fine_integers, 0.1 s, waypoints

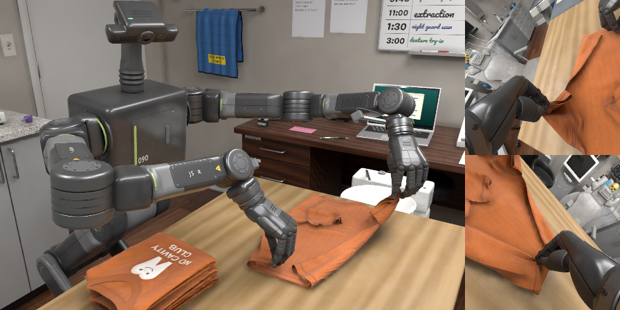R 507 -58 25, -3 -1 -100, 96 26 -3, 0, tips 14 44 125, 22 50 126, 3 49 127, -13 48 122, -28 49 109. L 677 224 107, 0 0 -100, -58 82 0, 0, tips 13 -41 123, 22 -48 125, 2 -48 125, -12 -47 122, -28 -49 109. Base. Camera 882 -752 543, -54 77 -34, 82 57 -2
50715,-5763,2519,-18955,-24780,386,0,1447,4435,12505,2245,5025,12569,312,4882,12689,-1287,4755,12208,-2790,4889,10936,67711,22436,10655,9537,-29910,24,0,1311,-4120,12330,2231,-4835,12502,204,-4776,12540,-1244,-4685,12190,-2793,-4892,10929,0,0,0

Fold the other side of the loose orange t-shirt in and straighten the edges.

50629,-6167,3119,-18989,-24826,525,48,2005,8340,10427,1825,2844,11527,528,3599,11977,-1285,4829,12204,-2767,4947,10936,67713,22482,10650,9563,-29954,4,0,1958,-7447,10506,1778,-2777,11395,539,-3690,11922,-1242,-4679,12190,-2785,-4889,10930,-41,53,6
